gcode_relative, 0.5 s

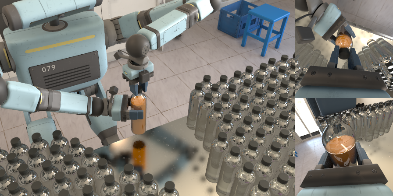R 463 184 160, 50 87 0, 87 -50 -1, 58. L 461 177 256, 0 0 -100, -12 99 0, 27. Camera 1254 -199 951, -68 35 -64, 46 89 1

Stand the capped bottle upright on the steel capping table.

T1 G91 G1 X-1.0 Y-2.2 Z0.2 A0.0 B0.0 C0.0 S90.1
T2 G91 G1 X0.1 Y0.2 Z-0.7 A0.2 B0.0 C0.2 S0.3
